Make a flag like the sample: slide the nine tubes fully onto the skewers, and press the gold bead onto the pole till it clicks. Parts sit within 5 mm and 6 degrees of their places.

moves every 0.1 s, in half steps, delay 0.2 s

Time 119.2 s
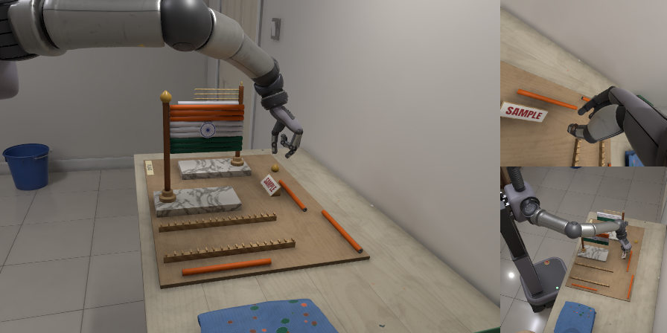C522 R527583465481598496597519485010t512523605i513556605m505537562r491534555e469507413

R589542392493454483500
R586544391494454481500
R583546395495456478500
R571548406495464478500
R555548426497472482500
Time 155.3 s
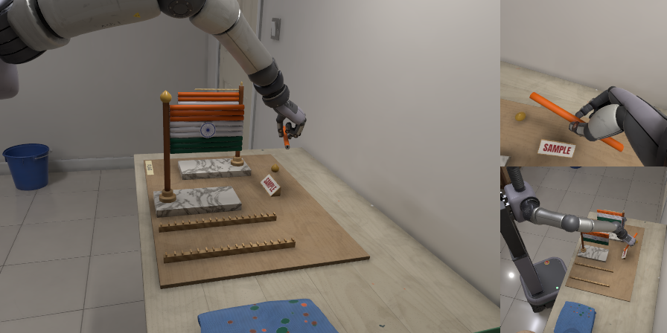C522 R522568486491591540598516485003t512527605i513548606m505537560r491534554e466489415

R392404527495550498500
R384412524495550498500
R379420522496550495500
R373430518498550494500
R366440516498548494500
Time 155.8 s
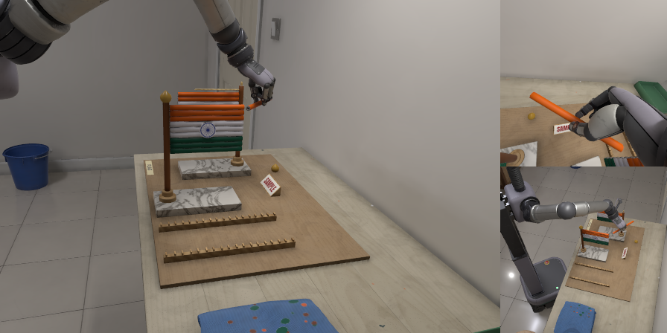C522 R500548491508592537586513450003t512527605i513548606m505537560r491534554e458474420

R360452512499548494500
R354462510498546494500
R350474510497546493500
R348486511497546493500
R346496512496544495500
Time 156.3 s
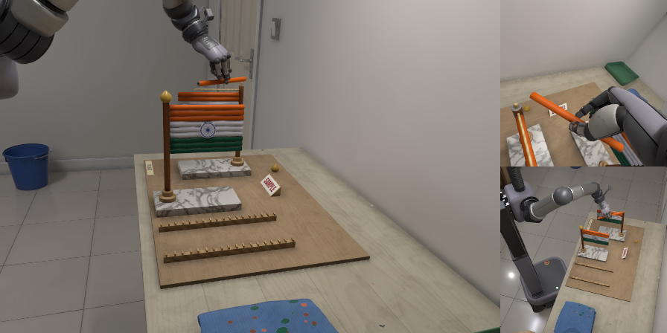C522 R476540492523592532568508427003t512527605i513548606m505537560r491534554e448463430

R346506512496542495500
R346514512495542498500
R349524513493542499500
R357534518493542499500
R397544523494536501500e448528586
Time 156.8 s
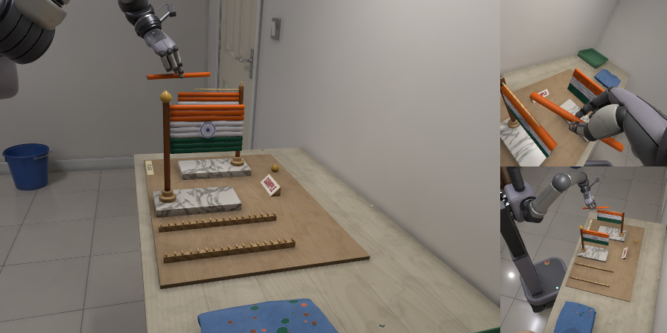C522 R446540494537591519541503409003t512527605i513548606m505537560r491534554e435459446

R443548524494528501500
R487540521496518502500
R511528515
R515514509
hold
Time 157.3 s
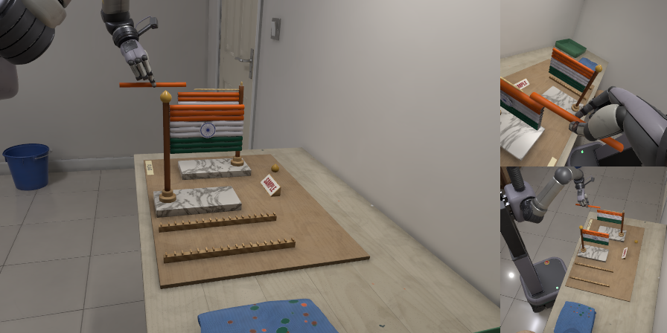C522 R437548497539591510527500404003t512527605i513548606m505537560r491534554e428465459

hold
R500500500
hold
hold
hold
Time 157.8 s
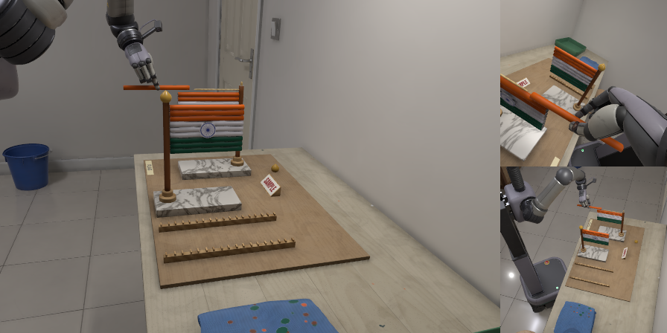C522 R439549498539591511526500404003t512527605i513548606m505537560r491534554e429466459

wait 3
R502504499501502497500
R504508498
R508508499500502496500
R509504501501502497500
R512500503
R513498505
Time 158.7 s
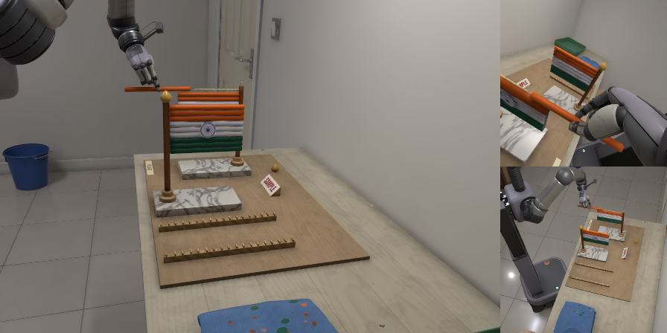C522 R440550497541591510525500403003t512527605i513548606m505537560r491534554e429466460

R520498507
R527498508
R545500513
R564500518
R587500526
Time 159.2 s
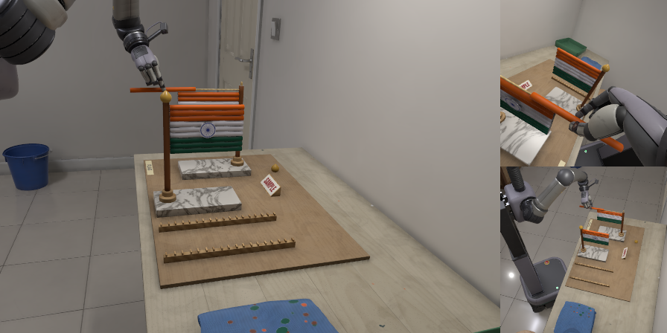C522 R445550499541591511525500403003t512527605i513548606m505537560r491534554e431467459

R602498530
R609498531
R604498529
R582498524
R556498515
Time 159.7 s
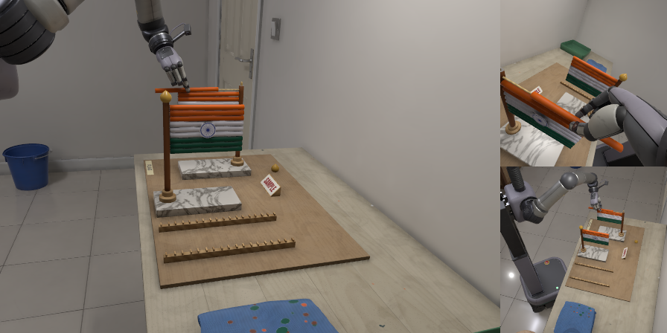C522 R462550504540591510525500403003t512527605i513548606m505537560r491534554e437473460

R532498508
hold
hold
hold
hold
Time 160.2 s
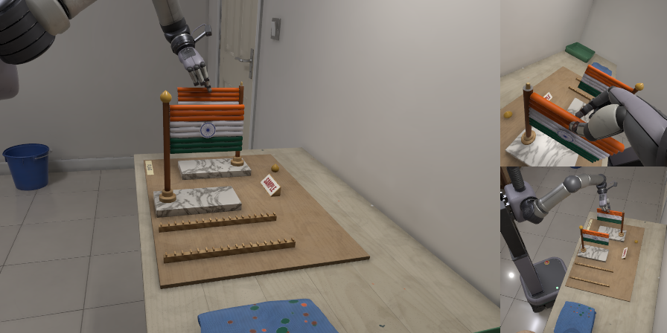C522 R471550507541591511525500403003t512527605i513547606m505537560r491534554e438476461

hold
hold
Rt501503499i500498499
Rt500501500i500499500
Rt500499500i500501500
